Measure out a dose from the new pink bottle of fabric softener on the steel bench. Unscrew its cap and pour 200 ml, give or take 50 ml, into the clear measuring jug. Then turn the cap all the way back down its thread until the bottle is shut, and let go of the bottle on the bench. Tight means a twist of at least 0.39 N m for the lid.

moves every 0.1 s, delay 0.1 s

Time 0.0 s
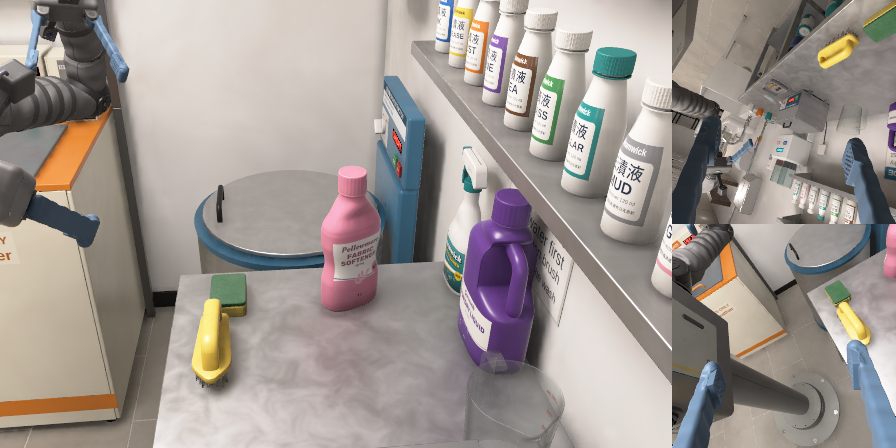C530 R422583397487562577595529492124e407614311 L400580501532559426584518551124e368616585

hold
Re495495494
Re486487486
Re478479479
Re474475476
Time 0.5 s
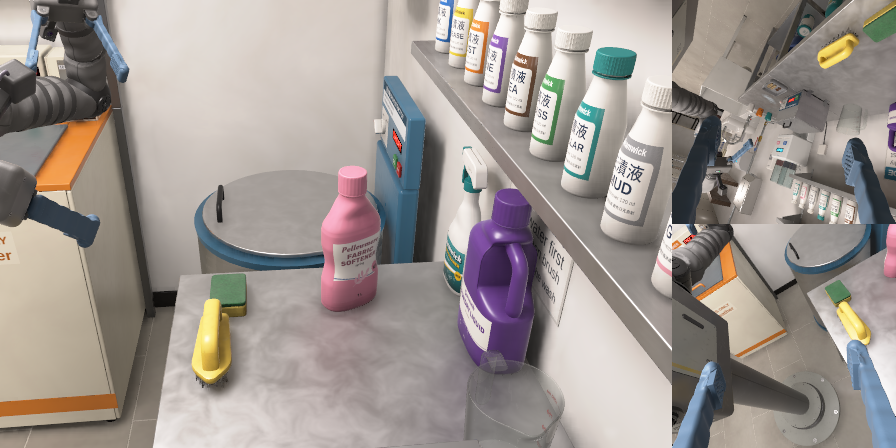C530 R422583397487562577595529493124e405613309 L400580501532559426584518551124e368616585

Re472473477
Re473473479
Re474473482
Re476474485
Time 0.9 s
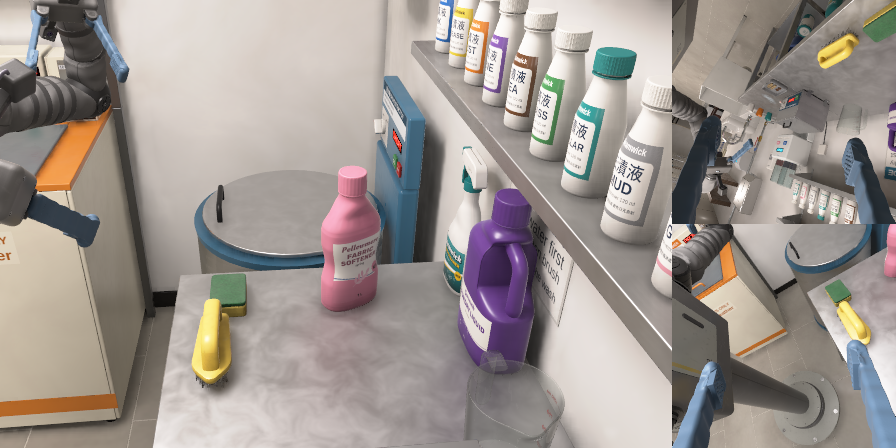C530 R422583397487563577595529493124e397604302 L400580501532559426584518551124e368616585

Re477475487
Re479477489
Re481479491
Re483480493
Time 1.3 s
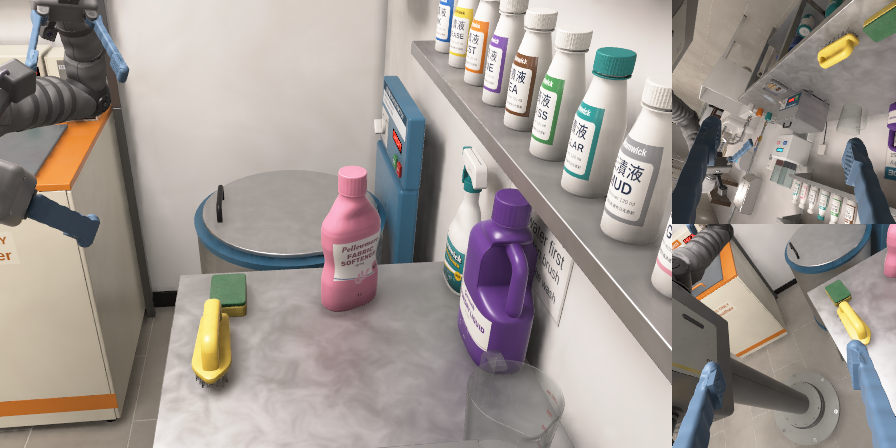C530 R422583397487562577595529493124e388594296 L400580501532559426584518551124e368616585

Re484481494
Re486483495
Re487484496
Re488485497
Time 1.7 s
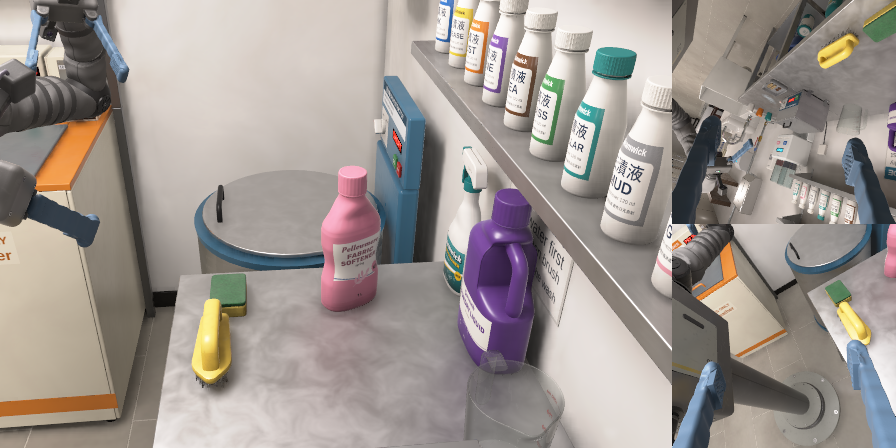C530 R422583397487562577595529493124e384588295 L400580501532559426584518551124e368616585

Re489486497
Re490486498
R503502503 L504501499501500499500
R510507510501500498500 L513502498504501497500
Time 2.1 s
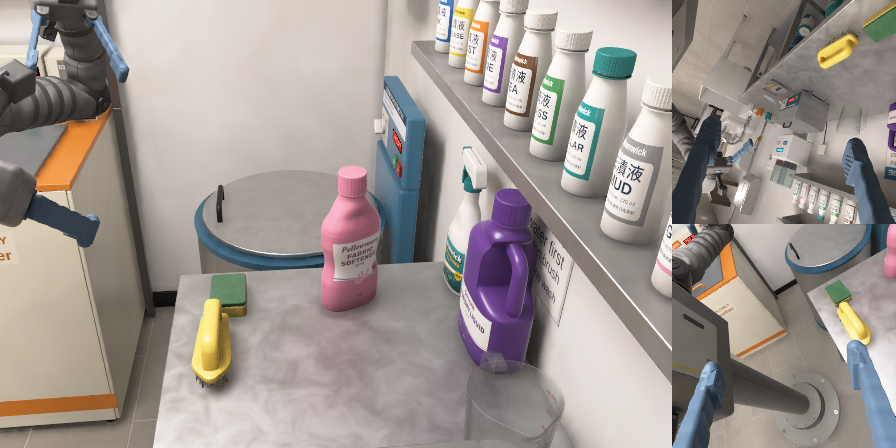C530 R422583397487562577595529493124e381584294 L400580501532559426584518551124e368616585

R520514519503499497500 L525504496509503494500
R532523528506499495500 L538506494514504490500
R540531534509500495500 L547509493517505488500e510466502
R544537536512503495500 L553510492519506486500e523469496
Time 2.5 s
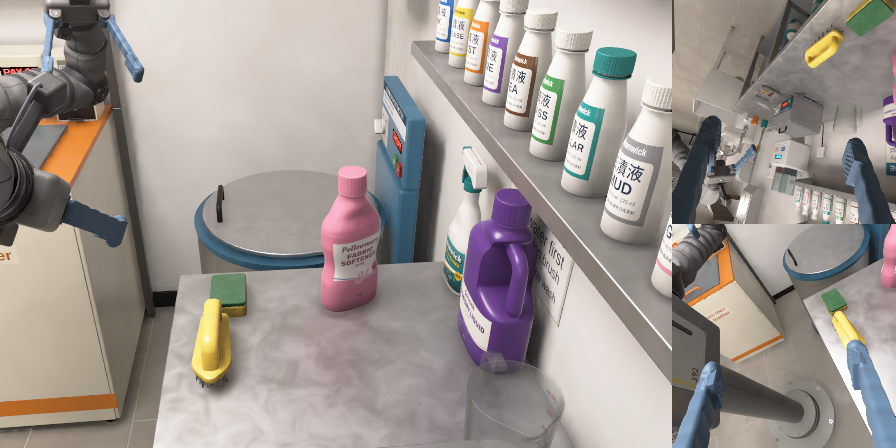C530 R429588403488560579596526495124e384584295 L409581500534565431587507549124e368610586

R545540535514506495500 L556510491519507486500e535474489
R545542534517509496500 L556509491520507487500e540476485
R544542534518511496500 L557509490520507488500
R541541535520513496500 L557509491521507488500
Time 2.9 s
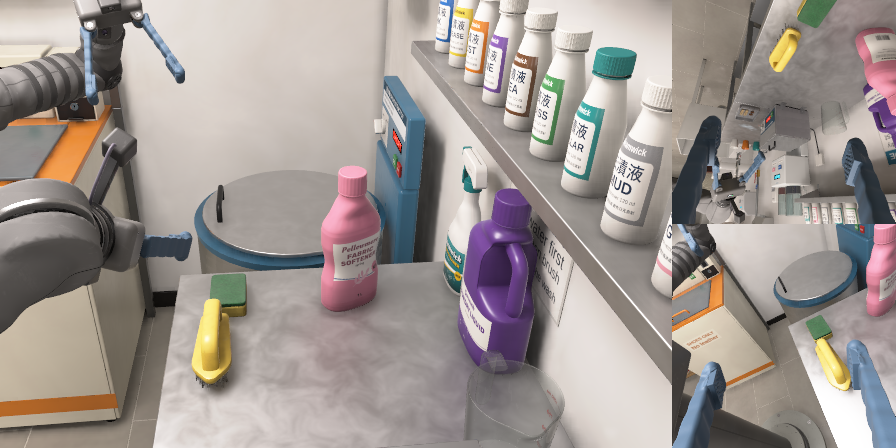C530 R445602417496545589597522493124e392591298 L429585497539575446590482539124e381599582

R538540538520514496500 L557509491521508489500
R534539543519515496500 L556509491522509489500
R531539546517516496500e521533515 L556509491522509490500
R528540549513518496500 L557509491522509491500
